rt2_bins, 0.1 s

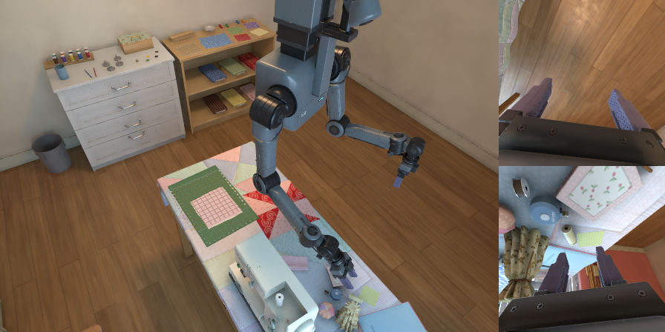R 524 -289 92, 60 12 -79, -19 98 1, 46. L 477 284 184, 0 0 -100, 0 100 0, 94. Base. Camera 589 -1037 1395, -44 55 -71, 78 63 0

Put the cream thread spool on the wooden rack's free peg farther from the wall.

0 130 123 125 128 123 129 130 128 128 128 128 128 128 0 128 128 128
